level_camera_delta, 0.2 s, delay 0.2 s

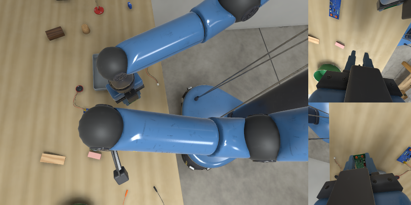R -37 590 214, 13 99 1, -83 11 -54, 34. L -67 540 60, 0 100 0, 99 0 14, 26. Camera 650, 6 95 32, 100 -7 0

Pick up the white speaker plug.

R491472547496557471490 L522513546500498500500
